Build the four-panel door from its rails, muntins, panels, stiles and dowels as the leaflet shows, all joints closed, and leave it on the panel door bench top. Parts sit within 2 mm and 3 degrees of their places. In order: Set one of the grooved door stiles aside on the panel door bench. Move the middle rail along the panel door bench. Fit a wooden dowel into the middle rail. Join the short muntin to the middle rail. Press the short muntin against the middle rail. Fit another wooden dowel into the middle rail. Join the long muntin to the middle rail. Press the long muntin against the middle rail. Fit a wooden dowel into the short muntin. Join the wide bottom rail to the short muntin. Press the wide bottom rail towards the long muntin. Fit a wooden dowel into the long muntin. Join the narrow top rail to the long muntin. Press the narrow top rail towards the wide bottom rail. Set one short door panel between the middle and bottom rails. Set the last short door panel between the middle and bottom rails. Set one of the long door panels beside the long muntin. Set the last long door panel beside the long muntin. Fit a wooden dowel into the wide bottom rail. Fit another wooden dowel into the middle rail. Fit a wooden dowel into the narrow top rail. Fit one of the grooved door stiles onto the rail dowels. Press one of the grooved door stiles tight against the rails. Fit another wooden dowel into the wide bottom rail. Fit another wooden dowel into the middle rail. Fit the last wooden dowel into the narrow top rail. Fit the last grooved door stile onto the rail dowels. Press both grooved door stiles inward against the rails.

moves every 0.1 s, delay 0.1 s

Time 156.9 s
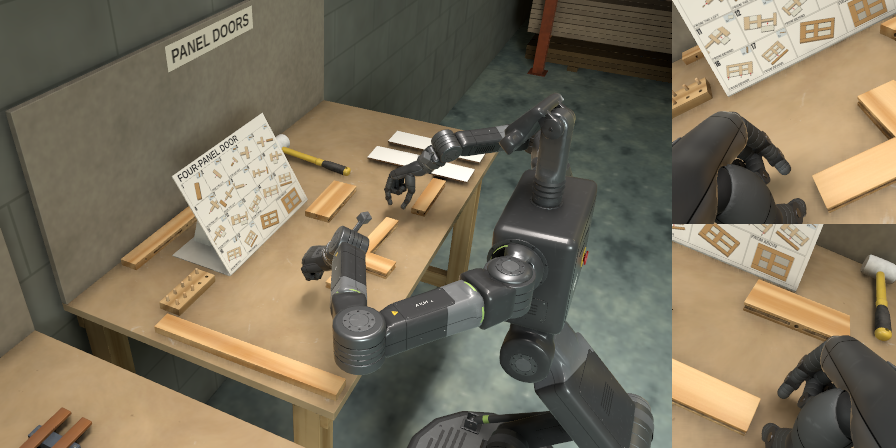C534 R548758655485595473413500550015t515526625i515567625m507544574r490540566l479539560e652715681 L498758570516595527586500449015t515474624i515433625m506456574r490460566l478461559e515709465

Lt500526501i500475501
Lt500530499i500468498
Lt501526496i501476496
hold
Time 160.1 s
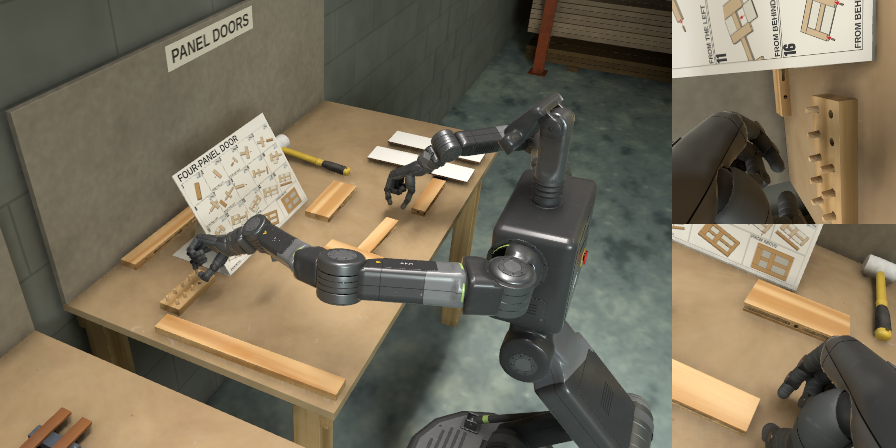C534 R548758655485595473413500550015t515526625i515567625m507544574r490540566l479539560e652715681 L415756566433563460552501415010t517471606i518436607m506457574r490460566l479461560e507706505

L495514499i500499500
L499508499
hold
hold
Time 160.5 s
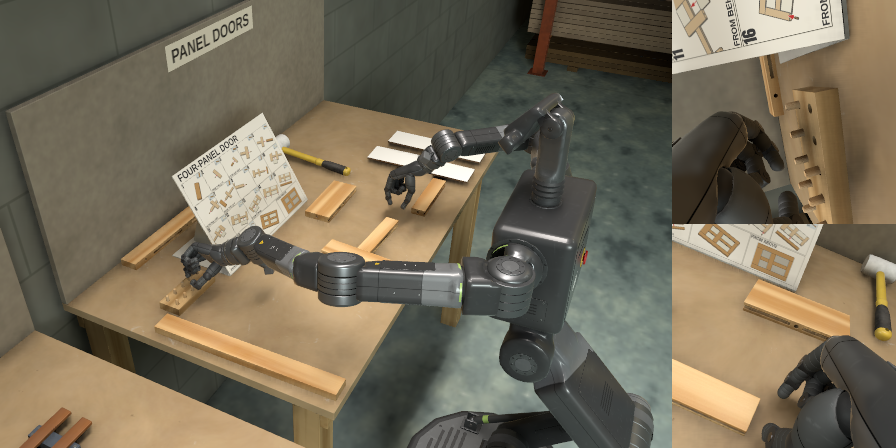C534 R548758655485595473413500550015t515526625i515567625m507544574r490540566l479539560e652715681 L411761566430558459550500413011t517471606i518435608m506457574r490460566l479461560e507710508

L501499499500500501500
hold
hold
hold
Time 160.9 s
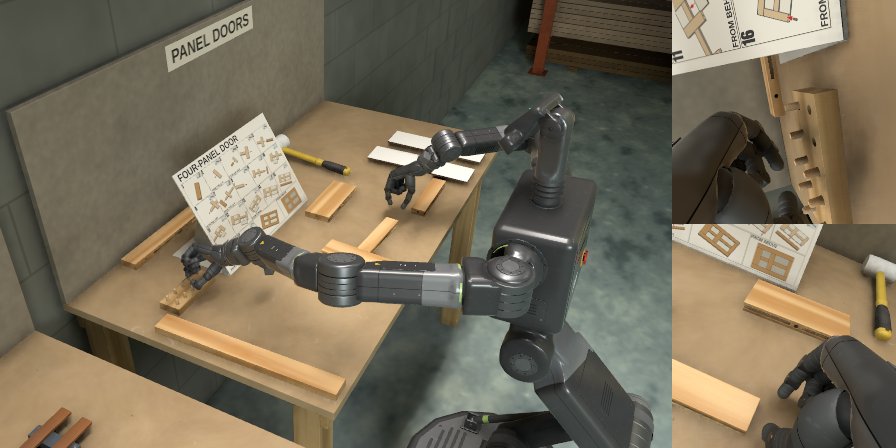C534 R548758655485595473413500550015t515526625i515567625m507544574r490540566l479539560e652715681 L411761566429558459550500413011t517471606i518435608m506457574r490460566l479461560e507710508

hold
hold
hold
L501498498
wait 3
L501503499
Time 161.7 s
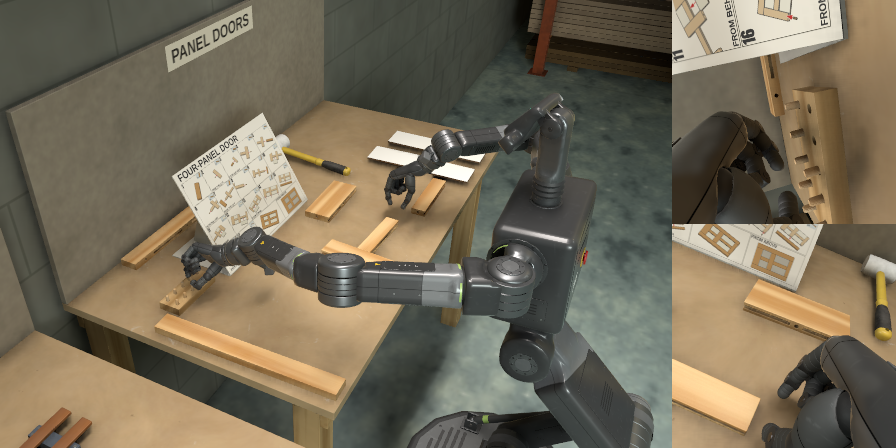C534 R548758655485595473413500550015t515526625i515567625m507544574r490540566l479539560e652715681 L412761566429558459550500413011t517471606i518435608m506457574r490460566l479461560e507710508

L501507499
L501510499
L501511498
L501510498
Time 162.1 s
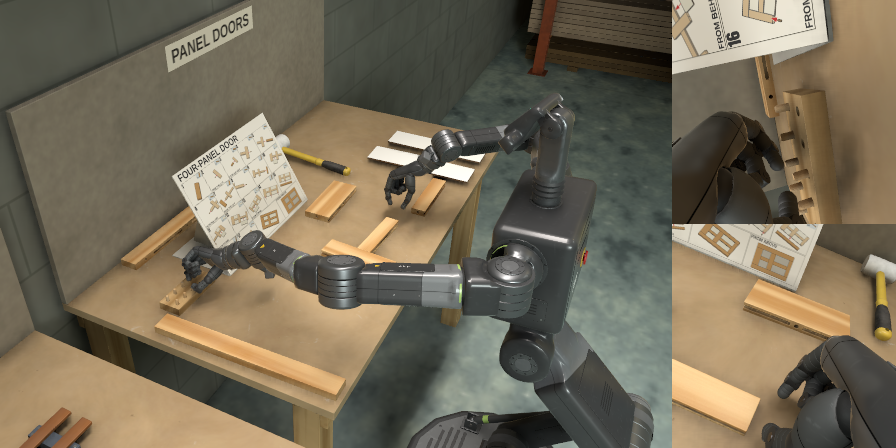C534 R548758655485595473413500550015t515526625i515567625m507544574r490540566l479539560e652715681 L412764566429558459550500413011t517471606i518435608m506457574r490460566l479461560e507712508

L501508499
L501504499
hold
hold
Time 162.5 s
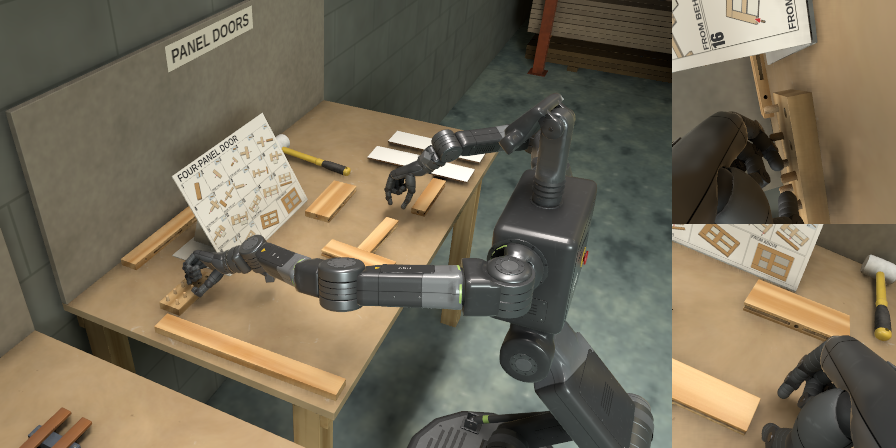C534 R548758655485595473413500550015t515526625i515567625m507544574r490540566l479539560e652715681 L412767566429558459550501414011t517471606i517435608m506457574r490460566l479461560e507714509

Lt500497500i500503500
L501502500t500495500i500505500
hold
Li500505500
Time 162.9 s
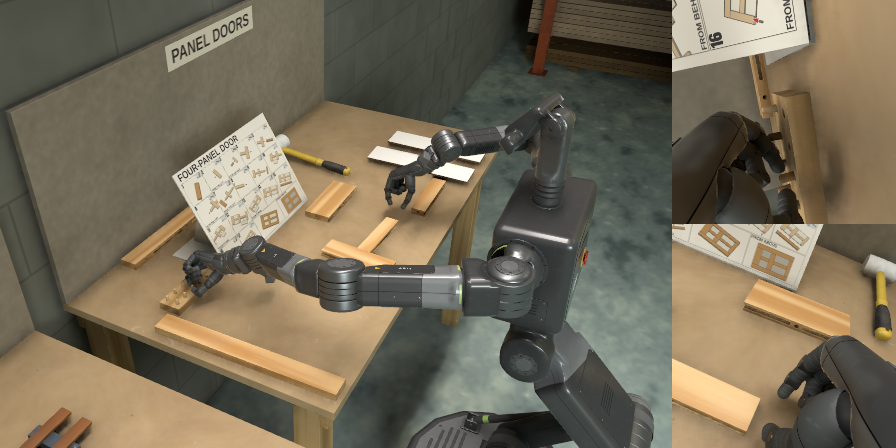C534 R548758655485595473413500550015t515526625i515567625m507544574r490540566l479539560e652715681 L412767566429558459550501414006t517468606i518438608m506457574r490460566l479461560e507714509

Li500505500
Lt500499500i500505500
Lt500498500i500505500
Lt500497500i500505500
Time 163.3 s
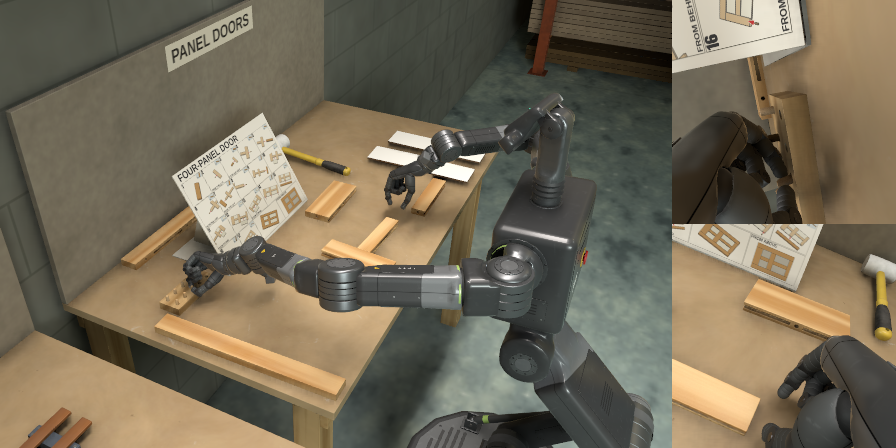C534 R548758655485595473413500550015t515526625i515567625m507544574r490540566l479539560e652715681 L412768566429558459550500413000t517466607i519444608m506457574r490460566l479461560e507714509

Lt500496500i500501500
Lt500500499i500502499r500500499
Lt501498497i501504497m500500497r500500497l500500498
Ll501500497
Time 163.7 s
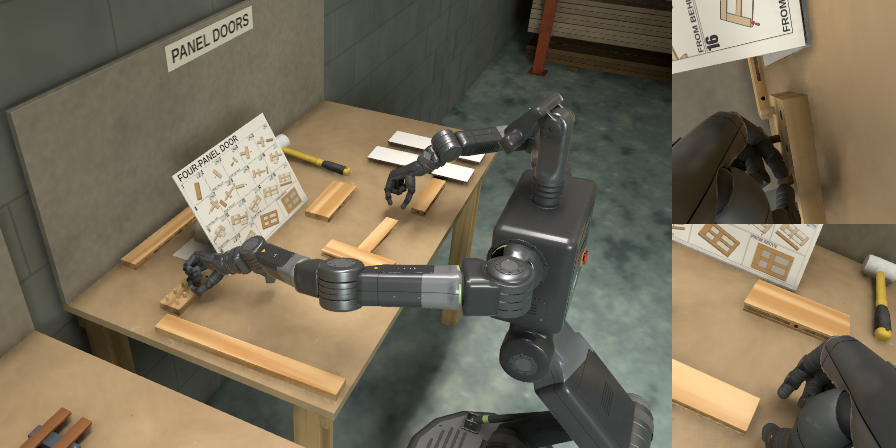C534 R548758655485595473413500550015t515526625i515567625m507544574r490540566l479539560e652715681 L412768566429558459550500413000t517465607i519445608m506457574r490460566l479461560e507714509

Lt501496498m500500497r500500497
L501496499m500500497r500500497l501499497
L501493499m500500497r500500497
L500488498t500498500i500503499m500500497r500500497l500500498
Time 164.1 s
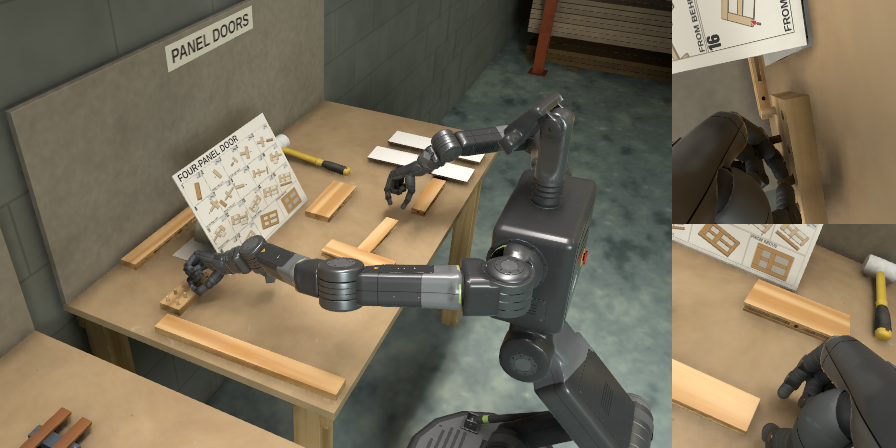C534 R548758655485595473413500550015t515526625i515567625m507544574r490540566l479539560e652715681 L412767566429558459550500413000t518464606i519446607m506456570r490460562l479460556e507714509

L500486498t500499500i500502499m500500497r500499498l500499498e499489500
L501481498m500500499
L501478499t500498499
L500479499r499499501l500500501
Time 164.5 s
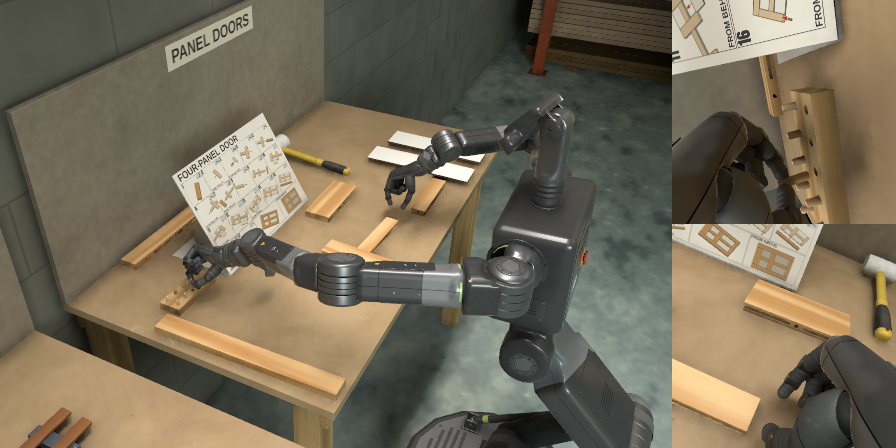C534 R548758655485595473413500550015t515526625i515567625m507544574r490540566l479539560e652715681 L412761566429558459550500413000t518465606i519446608m506456567r491459560l479459554e507710508

L500482499
L501489499
hold
hold
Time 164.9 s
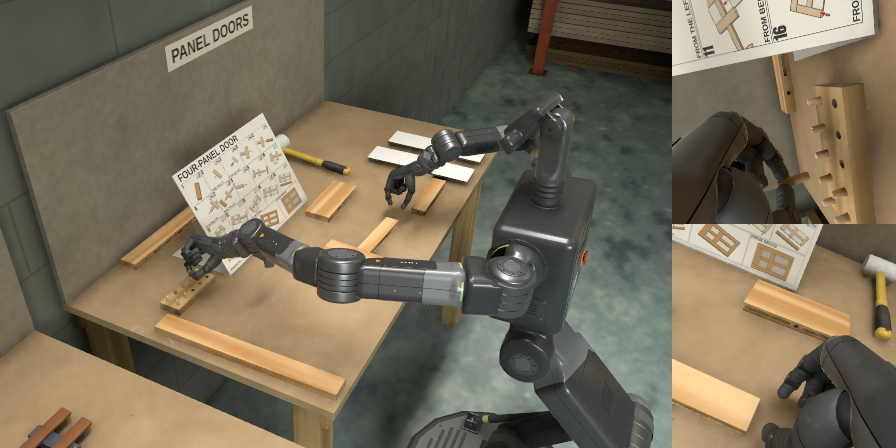C534 R548758655485595473413500550015t515526625i515567625m507544574r490540566l479539560e652715681 L412755566429558459550500413000t517465606i519446608m506456567r490459561l479459555e507706507

hold
R499502498t500506500i500496501 L507499499503499497500
R498506497 L515498498506498494500
R498512496500499500500t500506500i500495500 L523497498509496491500
R499516496t501504499i501495499 L529497497511495489500
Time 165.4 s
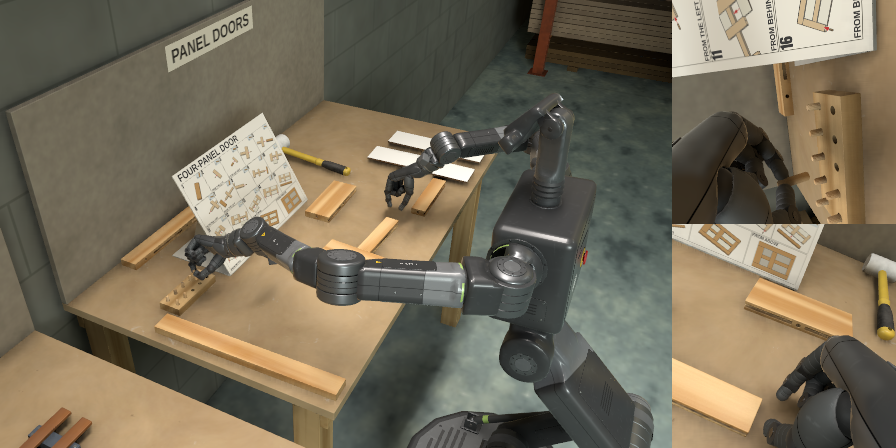C534 R547760655485595472413500549007t515531625i515564626m507543574r490540566l479539560e651716681 L417755566435565462553503415000t517465606i519446608m506456567r490459561l479459555e507705502

R500518497t501509497i502490497m500500498r500500498l500501499 L532497498512495487500
R500517498t500502499i500497499m499500500r499500500l500501500 L533496497513495486500
R500513499t500504499i500495499m500500499r500500499l500500499 L533497498513495486500e502493478
R501510499t500506498i501494498m500500497r500500497l500500497 L533497498513495486500t501497499i501503499r500500499
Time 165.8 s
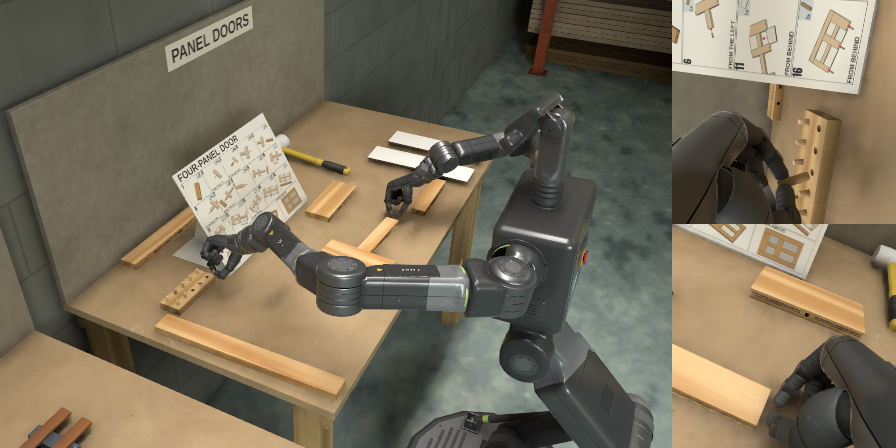C534 R547768654485595472413500549000t515536623i516557624m506543573r490540565l478540559e651719681 L431755566450582471559508420000t517465606i519446608m506456567r490459561l479459555e507703493

R501505499t501508497i502492497l501500497 L533497498513495487500l500500499
Rt499495502i499506502m500500502r500500502l500500501 L533497497513495486500i501504498m500499499r500500498
Rt499493503m500500502r500500502 L533498496513495486500t500496499m500499498r500499498l500500498
Rm500500502r500500502l500500502 L533498497513495486500r500499498
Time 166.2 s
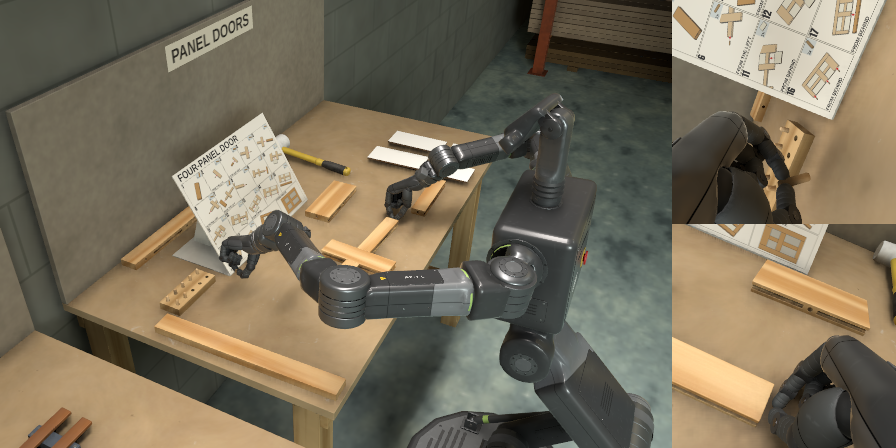C534 R547769654485595472413500549000t515538623i517556624m506543572r490540564l479539558e651719681 L443754566466592483565510425000t518465606i519447608m506456567r490459559l478459554e508702486

Rm500500501r500500501l500500501 L533499497513495487500m500500498
L533499497513495486500e505502480
L533499497513495486500t501496498e506501479
L533498497513495486500
